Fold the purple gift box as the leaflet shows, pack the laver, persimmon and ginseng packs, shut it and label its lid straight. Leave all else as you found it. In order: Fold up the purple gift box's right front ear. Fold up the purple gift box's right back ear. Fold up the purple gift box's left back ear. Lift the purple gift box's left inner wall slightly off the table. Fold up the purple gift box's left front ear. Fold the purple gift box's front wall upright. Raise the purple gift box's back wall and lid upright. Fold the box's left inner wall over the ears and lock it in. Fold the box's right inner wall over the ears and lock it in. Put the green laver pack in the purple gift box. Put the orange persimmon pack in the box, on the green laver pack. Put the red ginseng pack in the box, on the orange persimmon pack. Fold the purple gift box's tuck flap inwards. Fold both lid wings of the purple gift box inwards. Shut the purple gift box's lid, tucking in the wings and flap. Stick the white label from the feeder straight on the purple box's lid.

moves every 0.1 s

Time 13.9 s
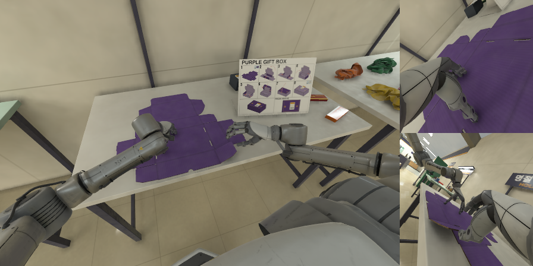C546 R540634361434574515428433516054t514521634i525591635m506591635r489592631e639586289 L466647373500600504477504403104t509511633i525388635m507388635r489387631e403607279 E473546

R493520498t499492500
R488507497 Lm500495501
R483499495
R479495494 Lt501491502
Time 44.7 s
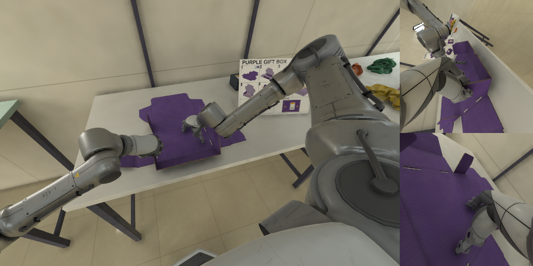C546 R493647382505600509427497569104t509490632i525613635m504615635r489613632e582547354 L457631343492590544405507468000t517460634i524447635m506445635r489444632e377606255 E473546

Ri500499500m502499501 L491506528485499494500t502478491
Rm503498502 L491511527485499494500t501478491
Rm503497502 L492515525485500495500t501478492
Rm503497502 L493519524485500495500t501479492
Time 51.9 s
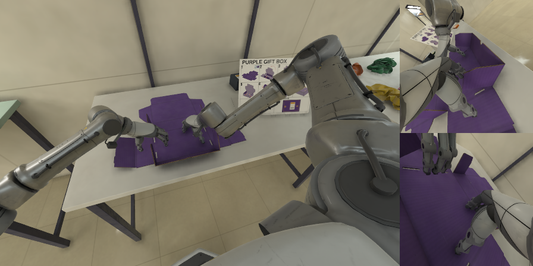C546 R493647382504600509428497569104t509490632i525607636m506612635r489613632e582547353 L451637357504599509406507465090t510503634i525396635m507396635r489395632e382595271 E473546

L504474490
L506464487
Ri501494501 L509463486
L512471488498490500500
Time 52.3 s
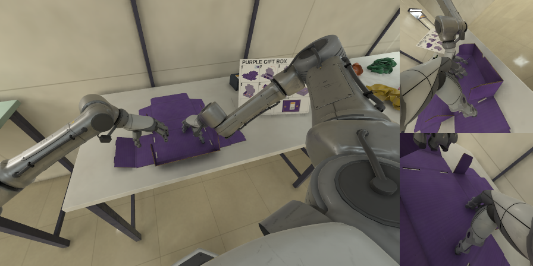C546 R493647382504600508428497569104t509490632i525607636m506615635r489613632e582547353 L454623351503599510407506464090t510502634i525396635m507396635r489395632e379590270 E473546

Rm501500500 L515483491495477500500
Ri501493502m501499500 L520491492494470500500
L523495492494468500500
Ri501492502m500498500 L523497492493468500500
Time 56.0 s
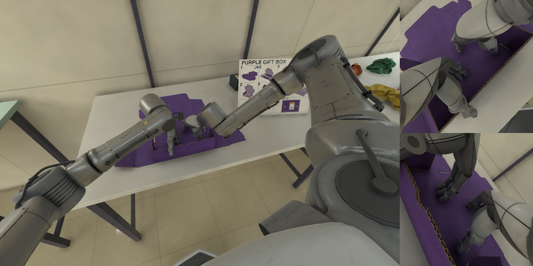C546 R493647383504600508427497569103t509491633i524607636m506613635r489613632e581548355 L474641359513589457500456410089t510503633i525396635m507400635r489398631e412599290 E473546

R503471499499500500500t502512501i500494499m500492500r500492500 Li501494499
R502454505501496500500t502509500i500494499m500490500r500490500e511462491 L498513500496500499500t502488503m498482500r499487499
R504453508502491499500t501507499i500493499m500490500r500490500e511459489
R508464513503483499500t501508500i500491500m500489500r500490500e512467488 Li500497500m498482500r499488498
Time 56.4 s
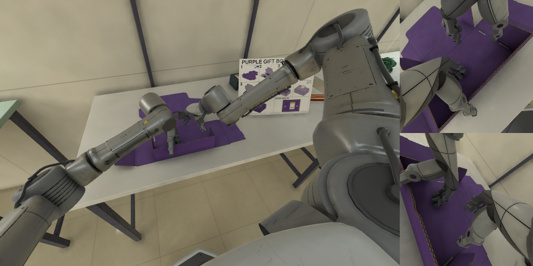C546 R495630384504599510421497562076t511506634i525596636m506600635r489600632e585534351 L474641359513589457500457410091t510501635i526391634m506397635r489395632e411598289 E473546

R511477519503475499500t502510500i500490500m500489500r500490500 Li499501500
R514486524504470498500t502511500i500490500m500489500r500490500 Lt500496500i499505501m500495500r500497499
R514488526504469498500t502510500i500490500m500489500r500489500 Lt500492501i499509502m500502501r500504500
R513487526504470498500t501508500i500495500m500489500r500489500 Lt500485501i499511502m500505500r500506500
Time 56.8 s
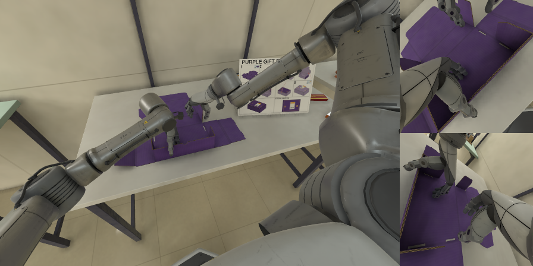C546 R500624392501599516404496528053t513517634i525585636m506587635r489588632e586523346 L473641359513590457500457410090t510503634i525395635m506399635r489397631e411599288 E473546

R513486525505470498500t500502500i500495500m500495500r500495500 Lt500486502i499508502m500502501
R513487525505469498500t500502500m500496500r500496500e482491504 Lt500490502i499505501r500503500
R513489526504470498500t500504499i500495499e487505507 Lt500493501i500504500m500498500
R507497533502478498500t500499500i500499500m500499500r500499500e484520513 Lt500495501i500503500
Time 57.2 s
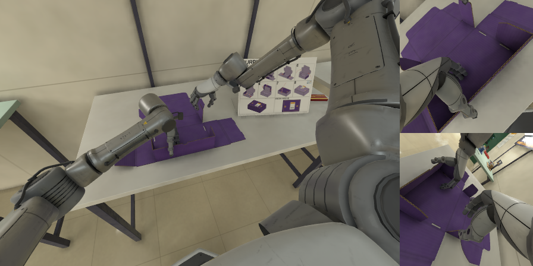C546 R507618405493597523402499478041t514523634i525578635m506580635r489581632e580518347 L474641359514590458500458409090t510505633i525396635m506401635r489401631e411599288 E473546

R497505540501488499500t500499500r500499500e479532518 Lt500495501i500502500m500497500
R494507530500495499500t500500501i500501500m500499500e484527513 Lt500496501i500501501
R497504512t500501500m500499500 Lt500496501
R499500501 Lm500496500
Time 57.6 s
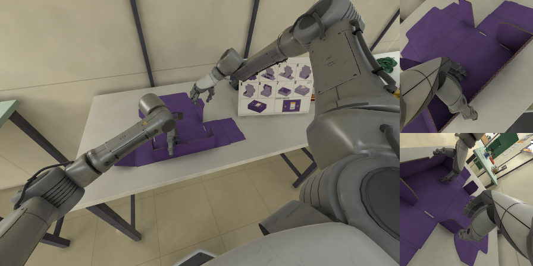C546 R505620415493597523404500471041t514522634i525579635m506579635r489580632e574527352 L474641358514590458500458409092t509507633i525397636m506401635r489401631e411599287 E473546

Lt500495501i500499500
hold
Lt500496501
R499505500t500502500i500497500m500497500r500497500
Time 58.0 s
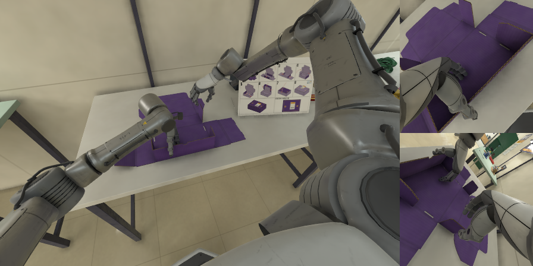C546 R505620415493597523404500471041t514522634i525579635m506579635r489580632e574527352 L474641359514590458500458409092t509507633i525396635m506401635r489401631e411599287 E473546

R499514501t501504500i500495500m500495500r500494500e500516504
R498523502t501504500m500495500e500525506 Lt500496501
R499527502t501504500i500495500m500495500r500494500e501527505
R498526502t501504500i500495500m500495500r500494500e500528505
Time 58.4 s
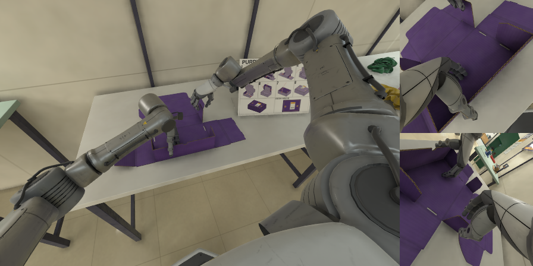C546 R505629416493597523404500471030t515527634i525573635m506572635r489572632e574535354 L474641359514590458500458409093t509508633i525396635m506401635r489401631e411599287 E473546

R498525502i500495500m500495500r500494500e500528504
R497521501t501504500i500495500m500495500r500494500e499524503
R498511500t501504500i500495500m500495500r500494500
R498503500t501504500i500495500m500495500r500494500
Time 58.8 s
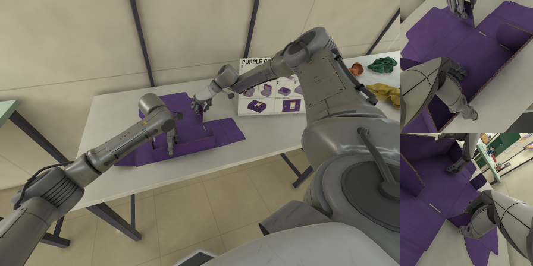C546 R504636416493597523404500471019t515531634i525566635m506566635r489564632e575543355 L474641359514590458500458409093t509508633i525396635m506401635r489401631e411599287 E473546

R498499500t501504500i500495500m500495500r500494500
R497500499t501504500i500495500m500495500r500494500
R498500499t501504500i500495500m500495500r500494500
Rt501504500i500495500m500495500
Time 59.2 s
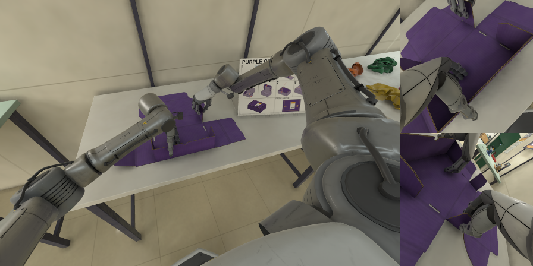C546 R504636416493597523404500471007t516536634i525560636m506559636r489557632e574543355 L474641359514590458500458409093t509508633i525396635m506401635r489401631e411599287 E473546

Rt501504501i500494500m500495500
Rt501504501m500496500
Rt501505500
R500499497501500500500t501505498i499497499m500499499r500497499
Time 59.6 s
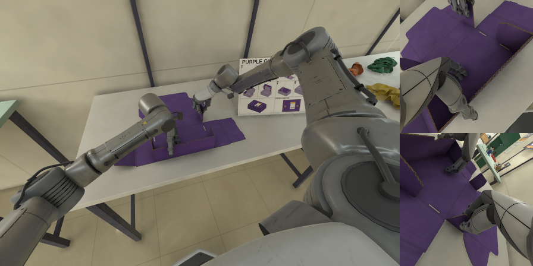C546 R504636416493597523404500471001t517539635i525556636m506556636r489556632e574543355 L474641359514590458500458409093t509508633i525396635m506401635r489401631e411599287 E473546

R503497489504500501500t502516494i498491496m500495497r500496500
R505496482508500503500t503527488i496485493m500492495
R506497479512500504500t504531486i496483492m499491496r500495498
R505499480514500505500t503531486r500493497
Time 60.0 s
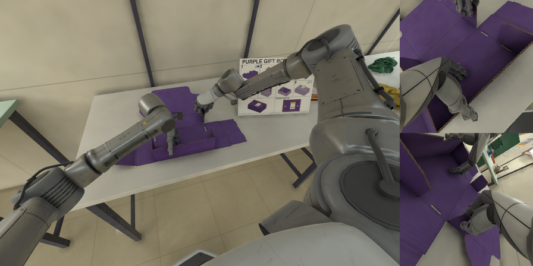C546 R506635410489592537404500471000t517541634i524554635m506554635r489554632e585542351 L474641358514590458500458409093t509509632i526398636m507402635r489401631e411599287 E473546

R504501480515500505500t503530486m499492496
R504504480516499505500t503530486
R504507480516499505500t503531486i496485493
R505510480515500505500t503531486
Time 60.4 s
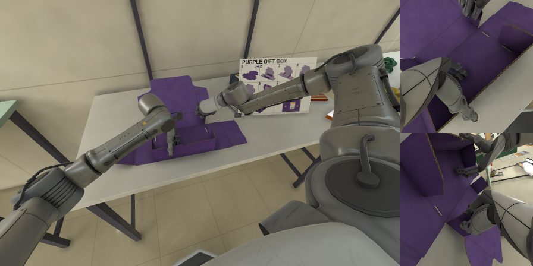C546 R507634405483581556404500471000t517540634i526554635m506554635r488553632e600549344 L474641358515589458499457410093t509510632i526399636m507402635r489401631e411599287 E473546

R506514479513500505500t504531486i495484493
R506518479511500504500t504531486
R506523481509500503500t504531485
R506526485507500503500t504531486i493486493
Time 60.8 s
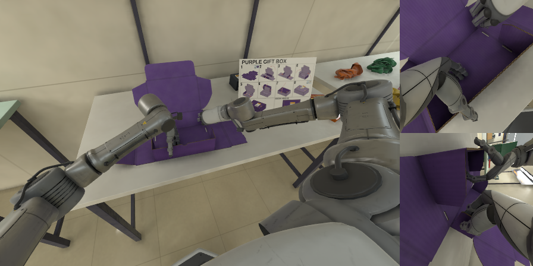C546 R509638398479567571404500471000t517539634i529553635m506553634r488552632e611566336 L473641359515589458499457410093t509509632i526398636m507401635r489401631e411599288 E473546

R505527489t504532486
R503524494500500500500t504532486
R501516498t504532486
Rt504532486
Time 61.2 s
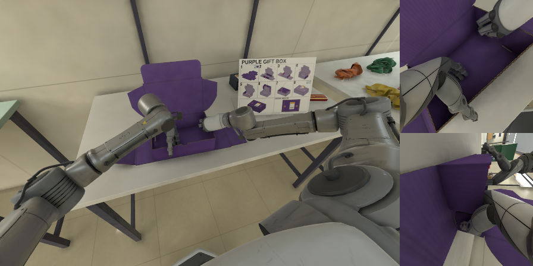C546 R510643395478565573404500471000t517539634i529553635m506553634r488552632e614576331 L473641359515589458499457410093t509509632i526398636m507401635r489401631e411599289 E473546

Rt504532486
R500508503t504532486
R500509501501501500500t504532486 L499506494t501487503i499501501m500498501
R501511498505504502500t504532486 L500490487t501472503i498510501m500503501e495492502
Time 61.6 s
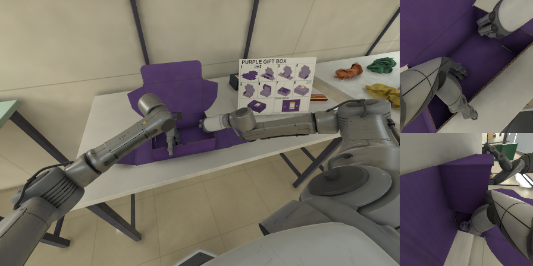C546 R510643395478563575404500472000t517539634i529553635m506553634r488552632e615577330 L473641358514589457499456410089t510504634i526397636m507400635r489401631e411599288 E473546

R503511497507506503500t504532486 L498472482t502457500i498521501m500509500e483476505
R503508497505504502500t504532486 L490455483t502456494i498523499m499512499e476467505
Rt504532486 L479450484499501500500t502467490i499521496m499514498r500504500
Rt504532486 L475459488501502499500t498513500i501501498m500509500r500516500
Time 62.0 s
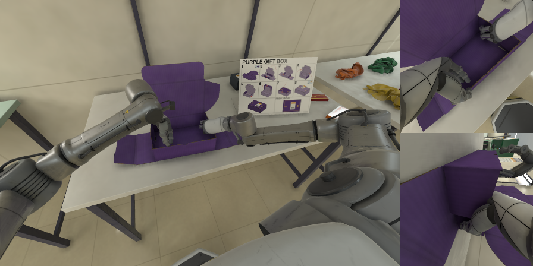C546 R511644394481560578403500476000t517539634i529552635m506553634r488553632e617582326 L468624350514589456499455411018t518455629i523426634m506415634r489404631e402589287 E473546

Rt504532486 L484478494t496525504i501493500m500504501r500514500
Rt504532486 L494493498t496523504
R501508497t504532486
Rt504532486
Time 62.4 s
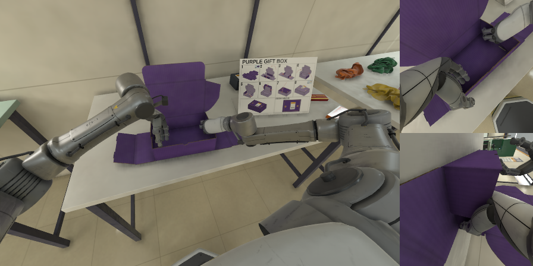C546 R511644394481560578403500476000t517539634i529552635m506553634r488553632e617582325 L465620350514588456498455411048t513481634i524417635m506417635r489416631e398587286 E473546

Rt504532486
Rt504532486
R500499499500500500500t504532486
Rt504532486
